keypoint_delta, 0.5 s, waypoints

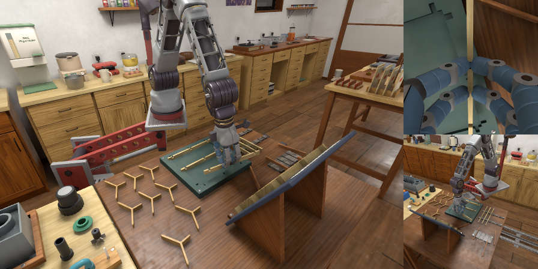R 80 461 603, 11 99 2, 40 -3 -92, 0, tips 19 -8 146, 18 7 146, -18 7 147, -18 -9 146. Base. Camera 1335, -1 50 86, 100 2 0

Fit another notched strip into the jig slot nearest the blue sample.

R464528509490501473499497479t500512494i500482491m500481490r500519490 B500500500
